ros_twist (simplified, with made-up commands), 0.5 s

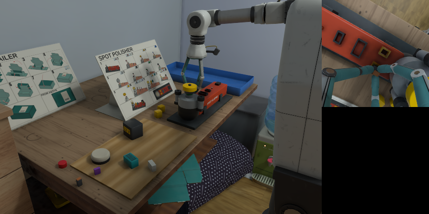R 512 -496 861, 0 0 -100, 0 100 0, 9, tips 0 -10 198, 9 6 200, -10 6 199. Base. Camera -3 468 1297, 53 -73 -44, -81 -59 0

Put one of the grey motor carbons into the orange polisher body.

twist: {linear: {x: 0.000, y: 0.001, z: -0.007}, angular: {x: 0.00, y: 0.00, z: 0.00}}
gripper: {position: 0.000}
thumb: {thumb_x: 0.000, thumb_y: 0.000, thumb_z: 0.000}
index: {index_x: 0.000, index_y: 0.000, index_z: 0.000}
middle: {middle_x: 0.000, middle_y: 0.000, middle_z: 0.000}
cmd_vel: {linear: {x: 0.000, y: 0.000}, angular: {z: 0.000}}
